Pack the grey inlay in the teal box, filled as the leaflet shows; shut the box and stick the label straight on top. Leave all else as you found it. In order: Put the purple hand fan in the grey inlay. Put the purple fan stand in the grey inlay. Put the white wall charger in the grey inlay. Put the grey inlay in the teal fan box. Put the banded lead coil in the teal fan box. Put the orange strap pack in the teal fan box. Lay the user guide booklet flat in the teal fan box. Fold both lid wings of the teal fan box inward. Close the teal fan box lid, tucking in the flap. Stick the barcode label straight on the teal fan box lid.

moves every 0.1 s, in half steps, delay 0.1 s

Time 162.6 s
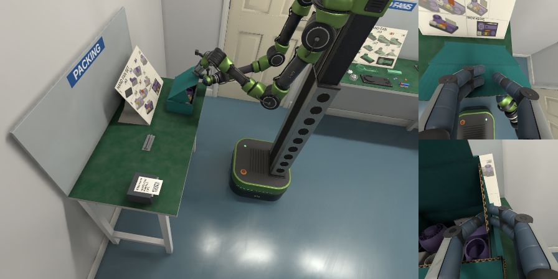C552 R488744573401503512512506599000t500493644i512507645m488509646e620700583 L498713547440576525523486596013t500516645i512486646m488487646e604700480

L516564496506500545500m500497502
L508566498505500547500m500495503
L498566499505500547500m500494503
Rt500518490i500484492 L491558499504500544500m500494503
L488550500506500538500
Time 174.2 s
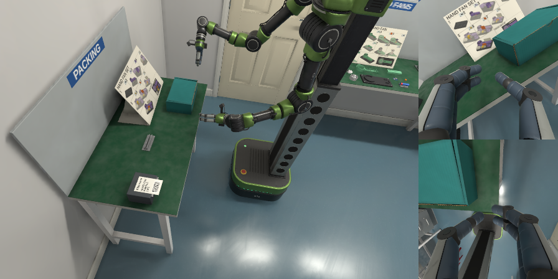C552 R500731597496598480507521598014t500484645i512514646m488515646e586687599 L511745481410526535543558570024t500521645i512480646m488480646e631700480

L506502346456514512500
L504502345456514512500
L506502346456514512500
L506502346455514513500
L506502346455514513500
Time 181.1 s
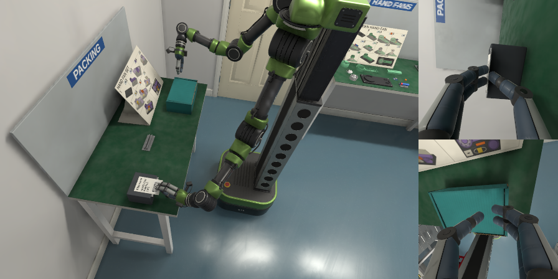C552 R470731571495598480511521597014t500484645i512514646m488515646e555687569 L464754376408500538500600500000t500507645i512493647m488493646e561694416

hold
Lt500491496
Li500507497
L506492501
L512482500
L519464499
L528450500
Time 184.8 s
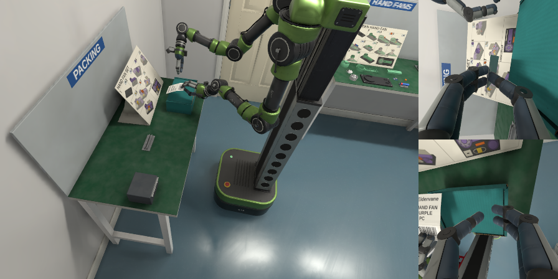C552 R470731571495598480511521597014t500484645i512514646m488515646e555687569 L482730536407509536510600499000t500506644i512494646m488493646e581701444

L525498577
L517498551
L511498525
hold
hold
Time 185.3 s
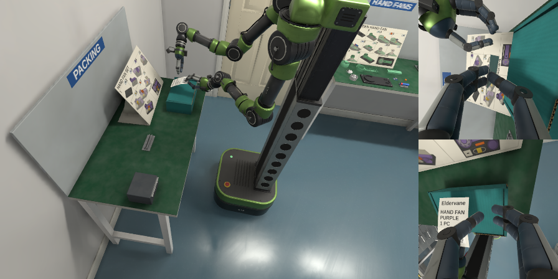C552 R470731571495598480511521597014t500484645i512514646m488515646e555687569 L486730547407510536510600499000t500506644i512494646m488493646e577700451

hold
hold
hold
L501500498
L499500497
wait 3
R502500492 L501500498499500497500
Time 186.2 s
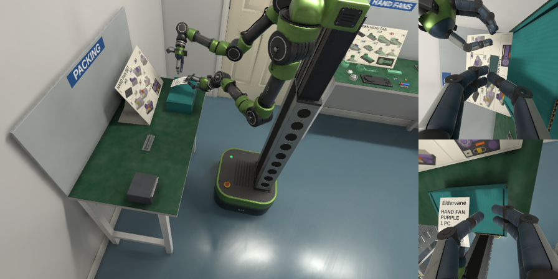C552 R470731571495598480511521597014t500484645i512514646m488515646e555687569 L485731547407510537510599499000t500506644i512494646m488493646e577700451

R500502484 L501506498499498495500
R500506468 L500512500499498490500
R497512454 L498522499499496486500
R497516438 L501528498498496480500
R494518427 L506532497496496475500
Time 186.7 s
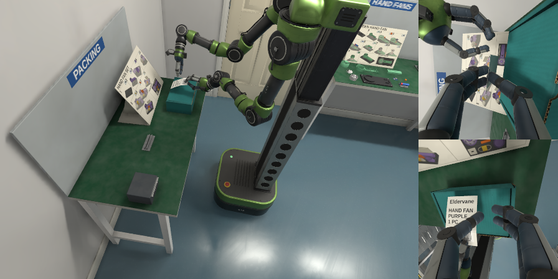C552 R469733564496598480511521597014t500484645i512514646m488515646e556688566 L485734547408517535518598498000t500506644i512494646m488493646e576700453

R494520423 L512534495496498467500
R494520423 L515530497494500462500
R496524431 L514524496496500463500
R496526442 L510516499497500468500t500494498i500505498m500505498
R496528459 L505510499498500480500t500498499i500502499m500502499
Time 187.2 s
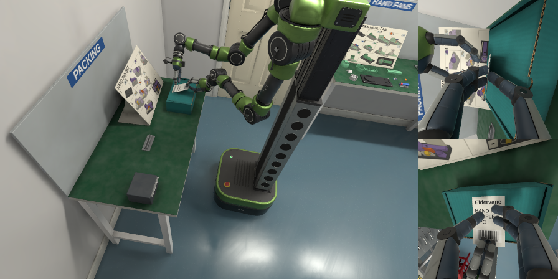C552 R467738549496598480511520597014t500484645i512514646m488515646e557690561 L487741546415540533541591495000t500506644i512494646m488493646e574700455

R499530474 Lt500501500i500499500m500499500
R501534487 Lt500502500i500498500m500498500
R501534494 Lt500504500i500497500m500496500
R502530497 Lt500505500i500495500m500495500
R501524498 Lt500509500i500492500m500493500
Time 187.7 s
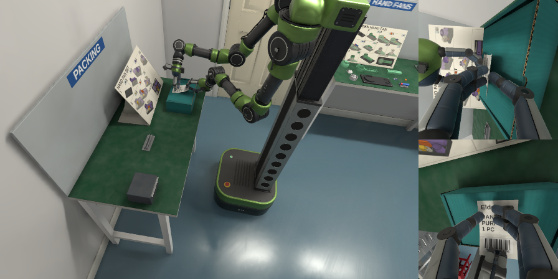C552 R467746546495598480511521597014t500484645i512514646m488515646e557690560 L488742547417544533545589495005t500511645i512489646m488489646e573700456

R503516499 Lt500510500
R503514499i500501501 Lt500509501m500496501
Lt500506501
Ri500503502m500502502
Ri500504502
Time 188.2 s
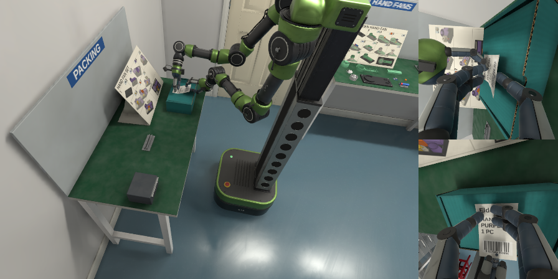C552 R467747546495598480511520597011t500484645i512512645m488513645e556689560 L488742546416544533545589495020t500521646i512484646m488484647e573700456

Ri500505503m500503503 Lt500500501
Rm500504503 Lt500499500
Ri500506503 Lt500498500
Rm500505503 Lt500498500
Ri500507503m500506503 Lt500498500
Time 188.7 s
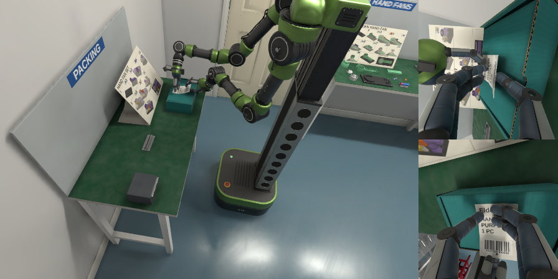C552 R467747546495598480511520597011t500484645i512512646m488513646e556689560 L488742547416544533545589495019t500520646i512484646m488484647e573700456

Ri500508503 L503500499t500498500
Rm500507503 L505500499
Ri500508503 Lt500498500
Ri500509503 L505498499t500498499
Rm500508503
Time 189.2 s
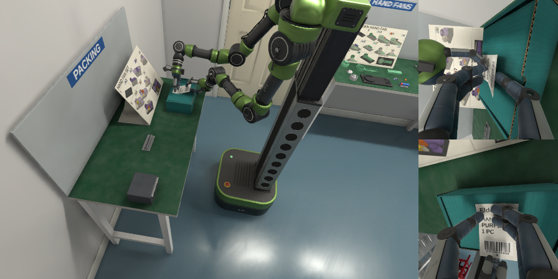C552 R467747546495598480511520597012t500484645i512513646m488513646e556689560 L488742546416544533545589495018t500518646i512484646m488484647e573700456

Ri500509504m500508504
Ri500510504 Lt500498499
Rm500508504
Rm500508503
Ri500510503m500509503
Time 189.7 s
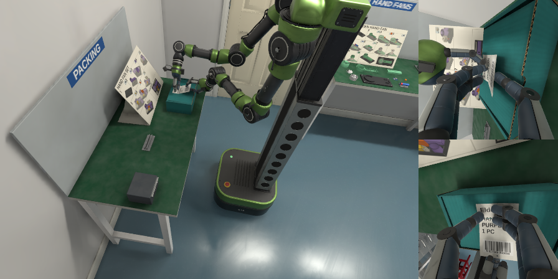C552 R467746546495598480511520597013t500484645i512514646m488514647e556689560 L488742546416544533545589495017t500518646i512484646m488484647e573700456

Ri500511503
L504498498
hold
Rm500509503
Ri500511503
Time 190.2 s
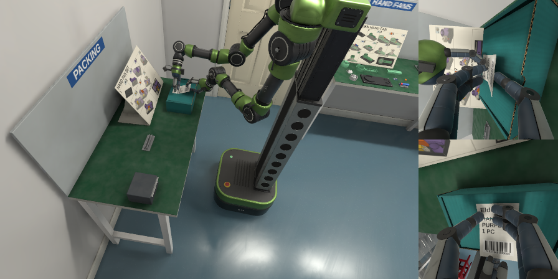C552 R467746546495598480511520597013t500484645i512514646m488514646e556689560 L489742546416544533545589495017t500518646i512484646m488484647e573700456

Rm500510503 L503500499
Ri500512503 L504500500
hold
L503498499t500499499
Ri500512504 L503498499
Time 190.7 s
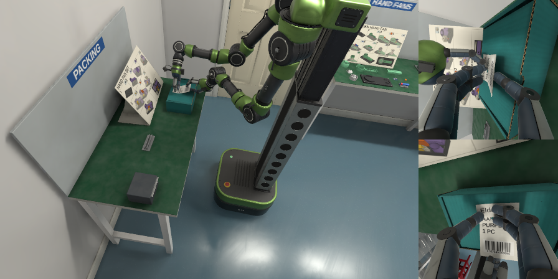C552 R467746546495598480511520597014t500484645i512515646m488515646e556689560 L489742546416544533545589495017t500517645i512484646m488484647e574700456

hold
L504498500
Rm500510504
hold
L503498499t500499500
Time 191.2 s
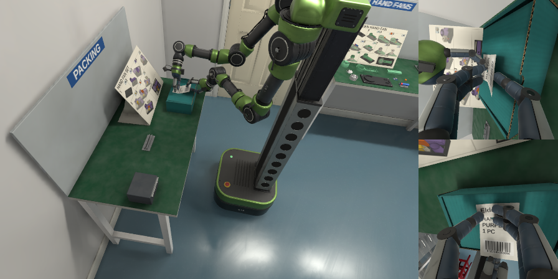C552 R467746546495598480511520597014t500484645i512515646m488515646e556689560 L489742546416544533545589495017t500517645i512484646m488484647e574700456

hold
hold
hold
L503500499
hold
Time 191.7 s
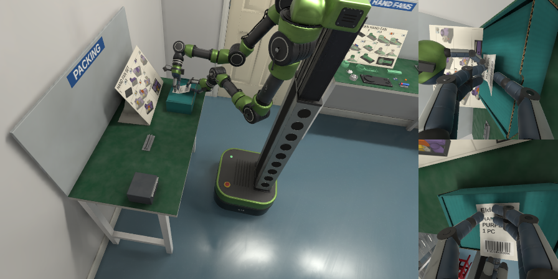C552 R467746546495598480511520597014t500484645i512515646m488515647e556689560 L489742546416544533545589495016t500517645i512484646m488484647e574700456

L504500500
hold
hold
Lt500501500
hold
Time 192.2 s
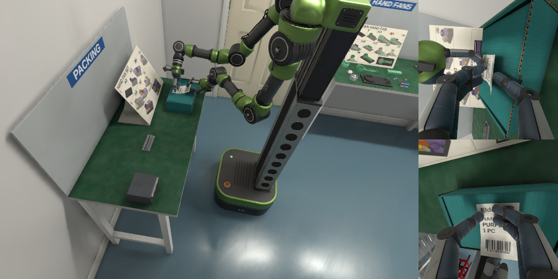C552 R467746546495598480511520597014t500484645i512515647m488515647e556689560 L490742546416544533545589495016t500517645i512484646m488484647e574700456

L503500499
hold
L505498499
hold
hold
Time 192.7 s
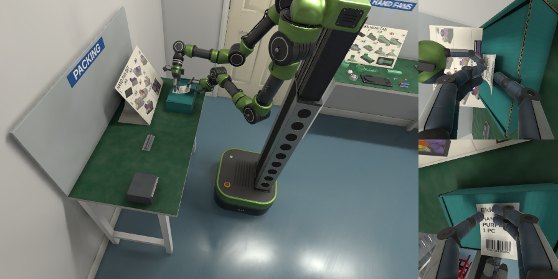C552 R467746546495598480511520597014t500484645i512515647m488515647e556689560 L490741546416544533545589495017t500518645i512484646m488484647e574700455

L500500500
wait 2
L504500500
L513500498
R504512500 L525500496
R506510501i500512504 L538500494
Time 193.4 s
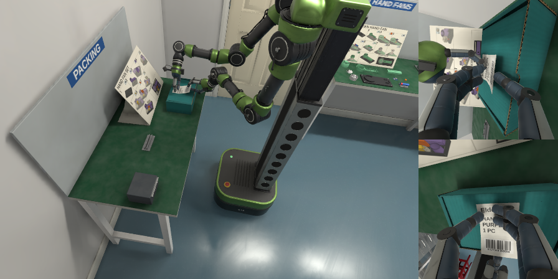C552 R467746546495598480511520597014t500484645i512515647m488515647e556689560 L492741546417544533545589495017t500518645i512484646m488484647e575700454

R512510500m500510503 L549498491
R521510500i500511504 L555492488t500504500i500495500m500495500
R535510499 L554480478t500513500i500487500m500487500
R548512498 L553468468t500520500i500479500m500479500
R556512495m500507502 L546458460t500519500i500481500m500481500
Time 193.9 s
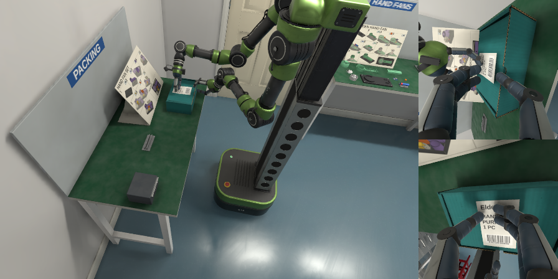C552 R470746546494598480511520597017t500484645i512518648m488518647e560691559 L503739542417544533545589495039t500529646i512473646m488473647e579701447

R560514493i500508502m500506502 L543452453i500487500
R558514492i500507502m500505502 L540448451
R558514492i500506501 L538448450
R557514494i500505501m500503501 L535452456
R555512493m500502501 L532460461
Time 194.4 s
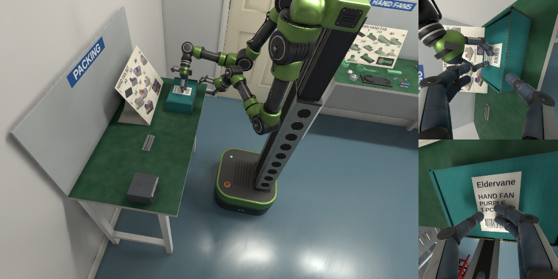C552 R480746544494598480511520597017t500484645i512518648m488518648e571696558 L511728532417544533545589495063t500541645i512461646m488461647e584701437

R547500495i500504501m500502501 L523470472
R536486498t500495501i500509501m500507501 L516480480
R522464513t500487500i500518499m500517499 L509488489
R511442532i500513499m500512499
R508426553i500504499m500505499
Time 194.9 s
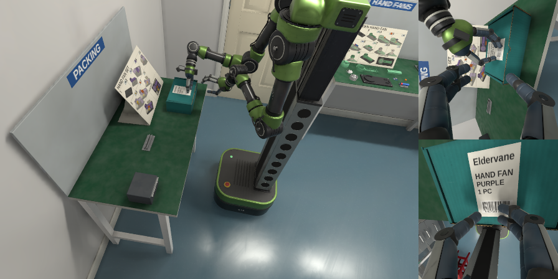C552 R487742546495598480511521597039t500474646i512531648m488529648e576698557 L514724528417544533545589495063t500541645i512461646m488461647e586700433

R509420565i500497499m500499499
R509424568
R509432561
R506448545m500499500
R505464531
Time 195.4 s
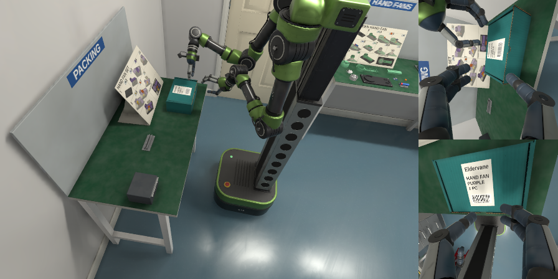C552 R488727559495598480511521597040t500471645i512529647m488529647e573696561 L514724528417544533545589495063t500541645i512461646m488461647e586700433

R503482515
R503492506
hold
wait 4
R500500496
hold
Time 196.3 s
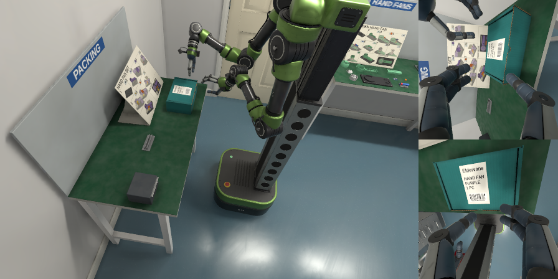C552 R489724561495598480511521597040t500471645i512529647m488528647e572696562 L514724528417544533545589495063t500541645i512461646m488461647e586700433

hold
hold
hold
hold
hold
